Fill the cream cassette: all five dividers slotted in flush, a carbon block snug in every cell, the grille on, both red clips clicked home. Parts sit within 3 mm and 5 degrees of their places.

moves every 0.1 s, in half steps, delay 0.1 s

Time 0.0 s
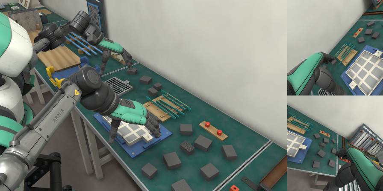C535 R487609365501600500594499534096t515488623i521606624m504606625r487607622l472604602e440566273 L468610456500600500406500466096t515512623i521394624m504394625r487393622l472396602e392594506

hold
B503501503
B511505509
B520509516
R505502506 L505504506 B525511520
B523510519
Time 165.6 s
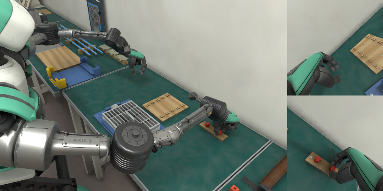C535 R571660418504600504579495561014t515531624i524560625m507560625r490540566l478539560e487603346 L488639498500600500412500452018t515470625i524436625m506437626r490460566l479461559e385593514

Ri500495500m500501500
Rt500504499i500499499m500499499
Rt500509498i499498499m500496499r500500498l501500498
R500496500t500507499i499499499r500500497
R500482500t501506499i499498499l501500497
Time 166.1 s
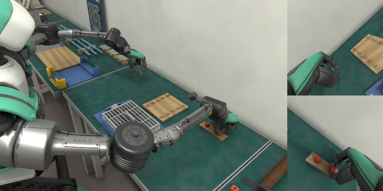C535 R571660418504600504579495561012t515530624i524557625m506558625r490540566l479539559e487603347 L488639498500600500412500452018t515470625i524436625m506437626r490460566l479461559e385593514

R496464499t501506499i499496499r500500497
R482446497t501508498i499496498m500496498r500500497l500500498e508472466
R462440495r500500497l500500498
R429448493t501509497i499495498m500495498r500500497l500500498
R401468490499500502500t501510497r500500497l501501498
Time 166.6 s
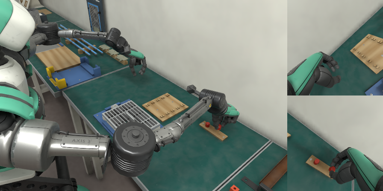C535 R568651418504600504579494561011t515531624i524557625m506557625r490540561l479539556e488598340 L488639498500600499412500452018t515470625i524436625m506437626r490460566l479461559e385593514

R383484487t501511497i499494499m500494498l501501498
R376494486i499494498r500501497l500501498
R373500487t500511497l500500498e484496434
R374502490l500501498e486494445
R375502488e486494455
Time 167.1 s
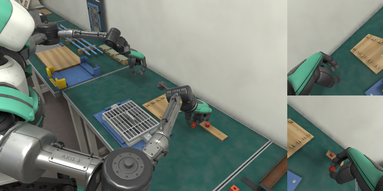C535 R540646415505600503579494560010t516531624i524556625m507557625r491541557l479540552e485597320 L488639498500600499412500452018t515470625i524436625m506437626r490460566l479461559e385593514

R378502488t501512497r499501499l500501499
R387500489
R397504492
R413508494
R430514494498500503500
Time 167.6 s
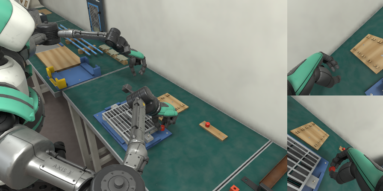C535 R511647412505600504579494560010t515531624i524556625m507557625r490542556l478541551e482597310 L488639498500600500412500452018t515470625i524436625m506437626r490460566l479461559e385593514

R455520494
R474524498t500511497r500501499
R490516500t500508498i499497499m499495498
Rr500501500
hold
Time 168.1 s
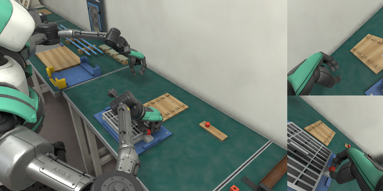C535 R500651412504600503580495560011t515531624i524556625m507557625r490542556l478542551e481600309 L488639498500600500412500452018t515470625i524436625m506437626r490460566l479461559e385593514

R498500499
hold
R500502500
R500502500
R500506500
R498508499
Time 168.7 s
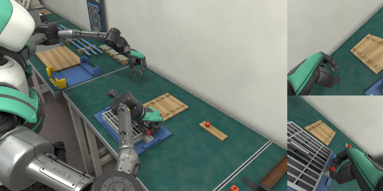C535 R500652412503600503580496560011t515531624i524557625m506557625r490543556l478542551e481600309 L488639498500600500412500452018t515470625i524436625m506437626r490460566l479461559e385593514

R500508500
R500508500
R500508500
R500510500
R500508500
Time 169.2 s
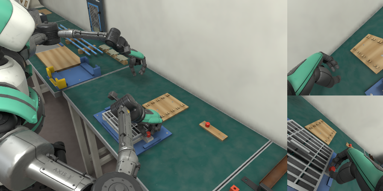C535 R500654411503600503579496561011t515531624i524557625m506557625r490543556l478542551e481601309 L488639498500600500412500452018t515470625i524436625m506437626r490460566l479461559e385593514

hold
hold
Rt500511497i499495499m500494497r500500501l500500501
R500506500t501521493i498490497m500490495
R500512500t503531487i497485494m499485492
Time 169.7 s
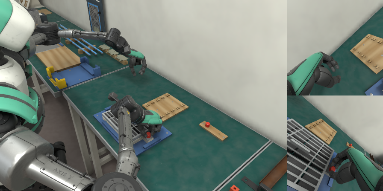C535 R500655412503600503579496561011t515531624i524557625m506556625r490543556l478542551e481601310 L488639498500600500412500452018t515470625i524436625m506437626r490460566l479461559e385593514

R500516500t503534485i497484493m499484491
R501520498t504538482i496483492m498482490r500500499
R501524498t505540479i496481490m500482489l500500499
R503522500t506540478i496478489
R499520502i498474487m500485491r500501499
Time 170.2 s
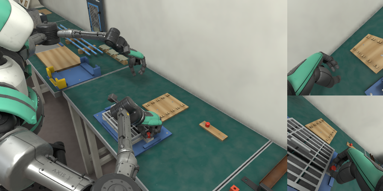C535 R500656411504600503580495560007t515533624i520558626m505552623r490543557l478542552e480602309 L488639498500600500412500452018t515470625i524436625m506437626r490460566l479461559e385593514

Rt506541477i498474488m498485492
Ri497473487m499491496
hold
Rt505542477i494471487m500495498
hold
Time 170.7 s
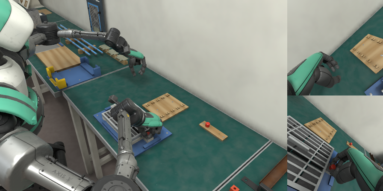C535 R500657411504600503580495560000t516535623i524559626m505540617r490543556l478542551e480602309 L488639498500600500412500452018t515470625i524436625m506437626r490460566l479461559e385593514

hold
hold
hold
hold
hold
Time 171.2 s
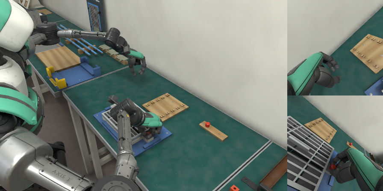C535 R500657411504600503580495560000t516536623i524559627m505538617r490543556l478542551e480602309 L488639498500600500412500452018t515470625i524436625m506437626r490460566l479461559e385593514

hold
hold
hold
R499508504t503525490i497483494m500498499
R499502504t500502500i500498500m500499500
R499500504t500499500i500501500m500501500
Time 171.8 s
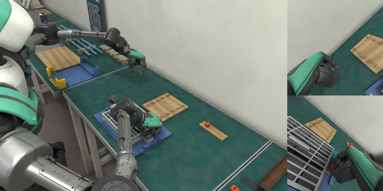C535 R500657411504600503580495560000t516536623i524560627m505539617r490543556l478542551e480602309 L488639498500600500412500452018t515470625i524436625m506437626r490460566l479461559e385593514

Rt500499500i499502500m500502500
Rt500499499i499503499m500504500
Rt500498499i499503500m500504501
R499500504t499493500i500507499m500519506r500499502l500499501
R499496504t499489500i500512498m500531508r500498506l501498505
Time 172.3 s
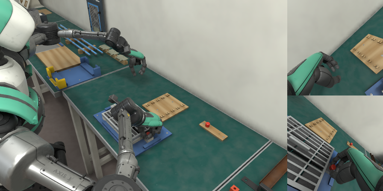C535 R500657411503600503580496560003t516532623i523562627m505539616r490543556l478542551e480602309 L488639498500600500412500452018t515470625i524436625m506437626r490460566l479461559e385593514

R501480506t499493501i500510498m501538509r500498504l500499504
R505462506i500503499m502535506r500497504l501499503
R532452511m501509502r500498504l500500502
R560458519i500497501m501495501
R590472529t500501500m500489500l500500502e517484535
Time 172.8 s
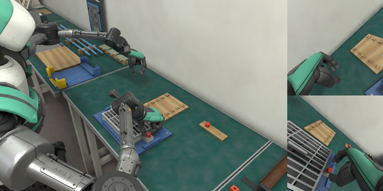C535 R502651412503600503579496561037t515523624i523571625m506580625r490540562l478540555e481600310 L488639498500600500412500452018t515470625i524436625m506437626r490460566l479461559e385593514

R608488535m500493500r500500502e520488544
R620496536l501500502e520494551
R622500537r500501501e518500560
R622498537r500501501e518498567
R620500536l500500501
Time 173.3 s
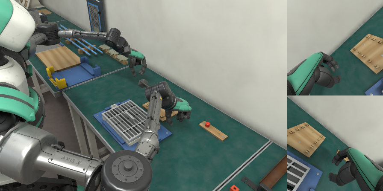C535 R529647420502600502579497561030t515524624i523569626m506569625r490539565l479540558e486598322 L488639498500600500412500452018t515470625i524436625m506437626r490460566l479461559e385593514

R614504534
R604504531l500499501
R587514526
R569522521
R543532512
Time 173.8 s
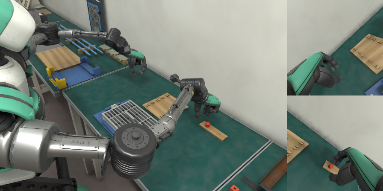C535 R556648428502600502579497561030t515524624i523569626m506569625r490540566l479539559e488598342 L488639498500600500412500452018t515470625i524436625m506437626r490460566l479461559e385593514

R522534506
R506524502500500497500
hold
hold
hold
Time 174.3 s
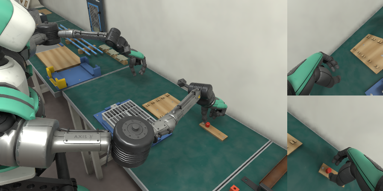C535 R562654430503600502579496561030t515524624i523569626m506569625r490540566l479539560e487601349 L488639498500600500412500452018t515470625i524436625m506437626r490460566l479461559e385593514

R500512500
R500522500501500498500
R500526500
R500522500
R500518500
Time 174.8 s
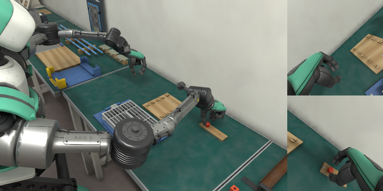C535 R562658430504600503579495561030t515524624i523569626m506569625r490540566l479539560e487603349 L488639498500600500412500452018t515470625i524436625m506437626r490460566l479461559e385593514

R500514500
hold
hold
hold
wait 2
Rt500504500i500494500m500495500
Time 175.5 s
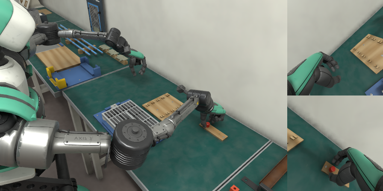C535 R562661430504600503579495561030t515524624i523569626m506569625r490540566l479539560e487604350 L488639498500600500412500452018t515470625i524436625m506437626r490460566l479461559e385593514

hold
Rt500504500i500494500m500495500
Rt500504500i500494500m500495500
Rt500504500i500494500m500495500
Ri500494499m500495500
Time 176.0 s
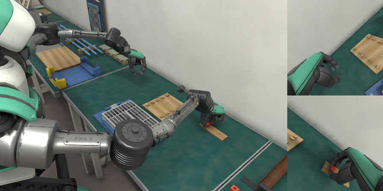C535 R562661430504600503579495561018t515529624i523562626m506563625r490540566l479539560e487604350 L488639498500600500412500452018t515470625i524436625m506437626r490460566l479461559e385593514

Rt500504500i500493499m500495500
Rt500499500i500498500m500495500
Rm500495500
Rt501505499i499498499m500499499
Rt501511497i499496498m500499498r500500498l500501498
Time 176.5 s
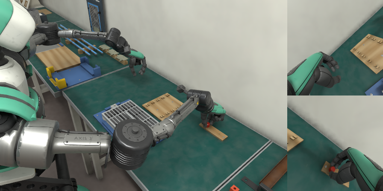C535 R562661430504600503579495561013t515529625i524558626m506556626r490540566l479539560e487604350 L488639498500600500412500452018t515470625i524436625m506437626r490460566l479461559e385593514

Rt501512497m500499498r500500497l501500497
R498490499i499495499m500497499e502488497
R498470499t501508498i499494498r500500497l501501497
R488450503m499495498r500500497l501500498
R467440511502496501500l500500498
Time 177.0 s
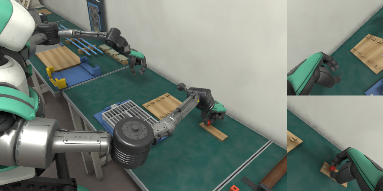C535 R562657430504600503579495561011t515532624i524557626m507558626r490540562l479540556e487602349 L488639498500600500412500452018t515470625i524436625m506437626r490460566l479461559e385593514

R439442520500492500500t501509498r500500497l500500498
R408460527499488502500t501510497l500500498
R385480535499484502500t501511497i499494498r500501497l500501498
R376492538499482502500t501513497m500495498l500501498e500498473
R373498539499480502500e500498483
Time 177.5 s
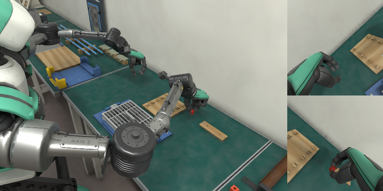C535 R542647437504600503573495568010t514532624i524557625m506557625r491540558l479540553e488599341 L488639498500600499412500452018t515470625i524436625m506437626r490460566l479461559e385593514

R372500540499478502500t502512497r499501498l500501499e500500493
R370502539500478503500e499504502
R372502540499478502500e499506509
R373500539499476502500e499504519
R373500539499476502500i499493498r500502499l500501499e498506526
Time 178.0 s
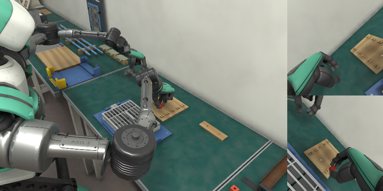C535 R510647447503600503560495580010t515532624i524557625m506557625r490542556l478541552e488599340 L488639498500600500412500452018t515470625i524436625m506437626r490460566l479461559e385593514

R375498540499478502500e498506533
R376500538499480502500e498506540
R380500536500482500500e494506545
R388500535500484500500e493506547
R400504531500486503500
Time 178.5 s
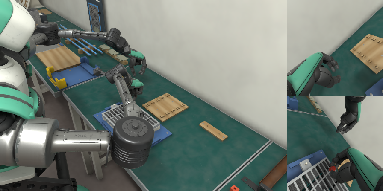C535 R479647457503600503544496589010t515532624i525557626m506557625r490543556l478542551e487600348 L488639498500600500412500452018t515470625i524436625m506437626r490460566l479461559e385593514

R417510526500490503500
R440516518500494500500
R463524510500496500500
R482522504
R494510501
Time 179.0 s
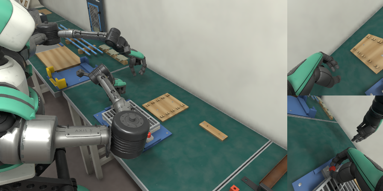C535 R463651462501600503538496592010t515532624i525557626m506557625r490543556l478542551e485603358 L488639498500600500412500452018t515470625i524436625m506437626r490460566l479461559e385593514

R497502500
hold
R500500500
hold
R501502498
R500504497
R500506497
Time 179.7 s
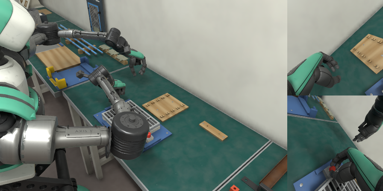C535 R462652462501600503538496592010t515532624i525557626m506557625r490543556l478542551e485604358 L488639498500600500412500452018t515470625i524436625m506437626r490460566l479461559e385593514

R498508499
R500508500
R500508500
R500508500
R500508500
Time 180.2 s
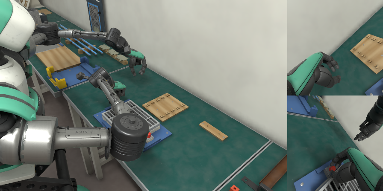C535 R462654462501600503538496592010t515532624i525557626m506557625r490543556l478542551e485606358 L488639498500600500412500452018t515470625i524436625m506437626r490460566l479461559e385593514

R500506500
hold
hold
Rt503516495i497491497m500493497r500500501l501499501
R500506500t504529487i496484493m499487493r500499502
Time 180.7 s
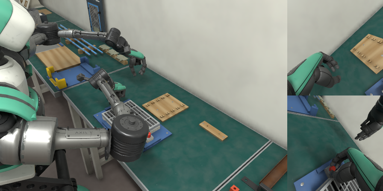C535 R462655462501600503538496592010t515532624i525557626m506557625r490543556l478542551e484606358 L488639498500600500412500452018t515470625i524436625m506437626r490460566l479461559e385593514

R500512500t507542477i495477489m499480489
R500516500t507543476i495477488m499480489r499500500
R500520500i495477488r500501499
R502524501m500480489
R502524501t506542476
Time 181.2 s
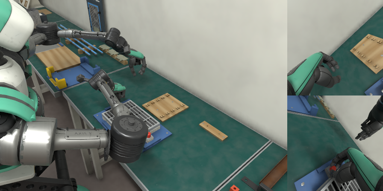C535 R462656462502600504538496592007t515534624i524555625m505556624r490543557l479541552e484607358 L488639498500600500412500452018t515470625i524436625m506437626r490460566l479461559e385593514

R502524501499498502500i495479490l500501499
hold
R500524500
hold
hold
R500512500t502523491i497489495m500489495 L484494508t500504500i499496500m500495500
